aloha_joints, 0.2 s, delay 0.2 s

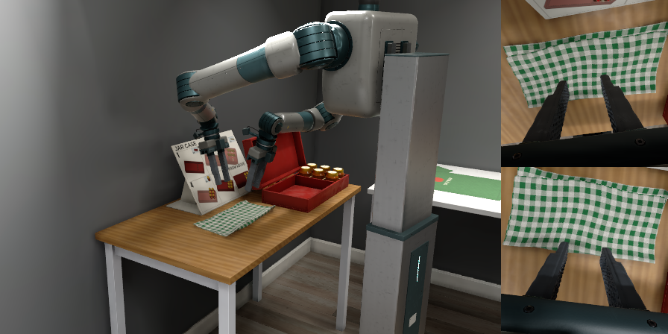R joints 48 11 -89 108 -149 93 83, 462 64 146, 28 5 -96, 18 -98 0, 45. L joints 72 17 -103 68 -85 75 -120, 598 91 145, -29 -5 -96, 18 -98 0, 46. Torso joints 936. Base. Camera -736 1334 700, 66 -70 -26, -72 -69 1
[1.249, 0.301, -1.790, 1.188, -1.478, 1.312, -2.093, 0.36, 0.835, 0.191, -1.553, 1.887, -2.595, 1.632, 1.445, 0.36, 0.936, 0.000, 0.000, 0.000]

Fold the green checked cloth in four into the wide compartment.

[1.193, 0.260, -1.796, 1.076, -1.491, 1.279, -2.157, 0.36, 0.798, 0.190, -1.580, 1.804, -2.640, 1.549, 1.423, 0.36, 0.935, 0.000, 0.000, 0.000]
